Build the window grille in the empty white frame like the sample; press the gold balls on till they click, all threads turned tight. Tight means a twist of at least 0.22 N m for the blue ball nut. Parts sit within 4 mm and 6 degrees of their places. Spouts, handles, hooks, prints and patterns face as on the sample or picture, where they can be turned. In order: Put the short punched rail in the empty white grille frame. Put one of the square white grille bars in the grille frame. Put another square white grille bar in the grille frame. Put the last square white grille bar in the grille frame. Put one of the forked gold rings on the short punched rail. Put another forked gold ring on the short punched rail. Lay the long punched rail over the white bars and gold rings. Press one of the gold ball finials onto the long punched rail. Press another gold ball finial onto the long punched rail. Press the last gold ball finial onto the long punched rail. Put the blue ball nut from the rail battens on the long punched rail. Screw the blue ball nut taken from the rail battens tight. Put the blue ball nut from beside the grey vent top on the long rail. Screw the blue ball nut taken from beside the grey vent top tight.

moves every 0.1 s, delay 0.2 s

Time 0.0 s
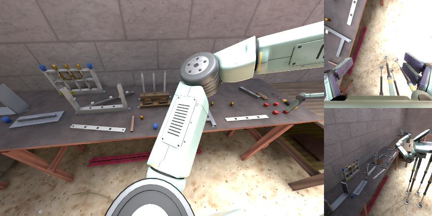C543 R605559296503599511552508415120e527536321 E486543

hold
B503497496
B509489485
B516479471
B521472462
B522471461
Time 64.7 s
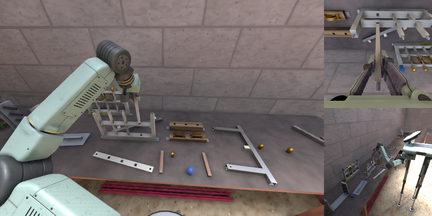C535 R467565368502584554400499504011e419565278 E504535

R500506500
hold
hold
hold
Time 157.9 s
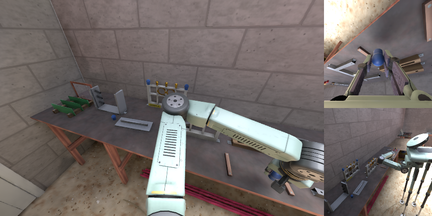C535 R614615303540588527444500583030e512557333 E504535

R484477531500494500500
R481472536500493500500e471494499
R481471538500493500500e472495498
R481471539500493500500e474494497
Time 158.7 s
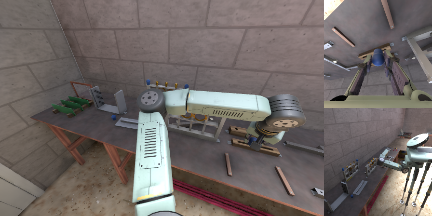C535 R600594331535588533431500572030e492553331 E504535

R481471538500493501500
R481471538501493500500
R481472538501493500500e492496496
R481474538500493500500e498507502
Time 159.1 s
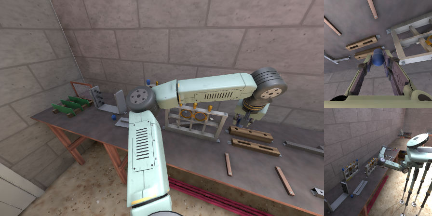C535 R591581348531588536424501564030e485549329 E504535

R483480534500493500500e500509504
R489495522
R495507510501498500500
R499509503
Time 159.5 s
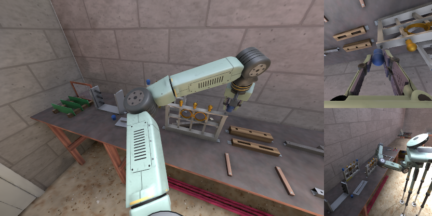C535 R583572363528588539418501557030e483550329 E504535

R500504501
hold
hold
hold
hold
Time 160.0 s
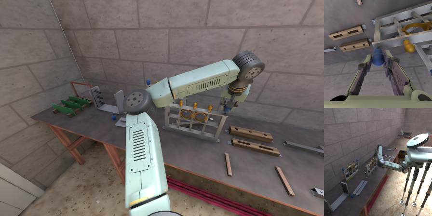C535 R583575364527588540417501556030e482552329 E504535

hold
R500503500
R500506500500500501500
R500507500
R500506500
R500505500
R500504500
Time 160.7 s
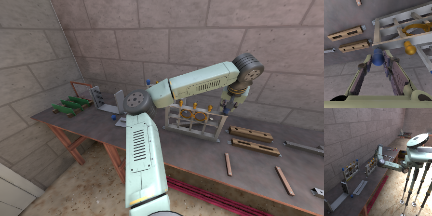C535 R583577364527588540417500556030e482553329 E504535

hold
hold
R500501501500505500500
R500501501500510500500
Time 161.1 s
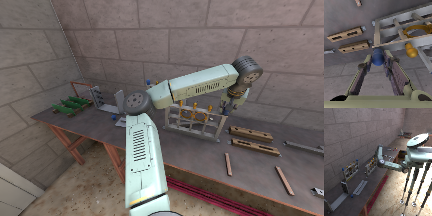C535 R583578364527588540417500556030e481553330 E504535

R500501501500513500500
R500501501500515500500
R500501501500514500500
R500501501500510500514
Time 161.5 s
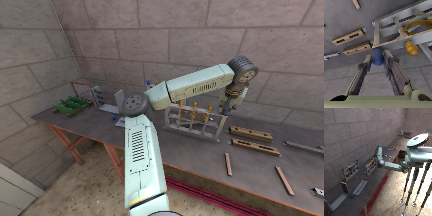C535 R583578364530588537423500564030e480556330 E504535

R500501501500506500500
hold
hold
hold
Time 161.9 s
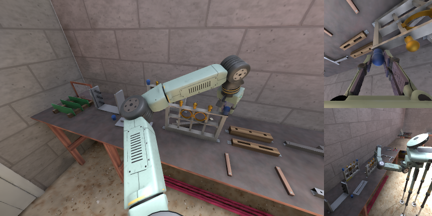C535 R583578364537588531436500577030e478559330 E504535

hold
hold
hold
hold
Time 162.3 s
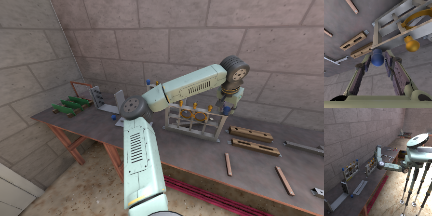C535 R583578364537588531436500577042e478559330 E504535

hold
R500500500491481496500
R500500500481461493500
R501500500476453495500
R501500500476452499500
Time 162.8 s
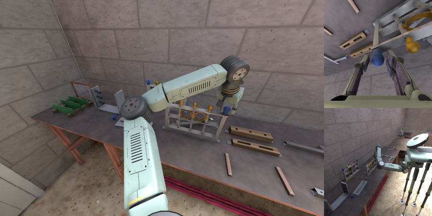C535 R583578364536589530429505570045e479558330 E504535

R501501501477452503500e532488501
R501501501478450505500
R501501500482450507500
R500500500485449508500
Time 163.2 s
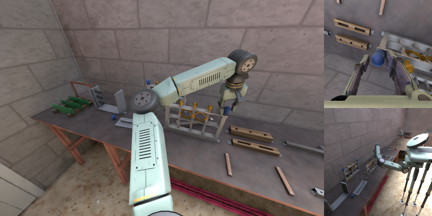C535 R583578365520596517402521500045e490552331 E504535

R500500500489449507500
R500500500493448505500
R500500500497448502500
R500500500500448501500
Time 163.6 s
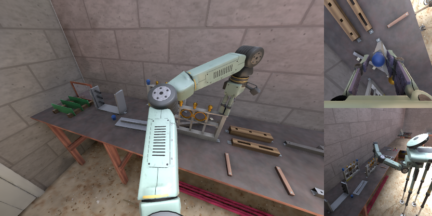C535 R583579365503600502429503429045e503547330 E504535

R500500500500449500500
R500500500500449500500
R500500500500450500500
R500500500500449500500
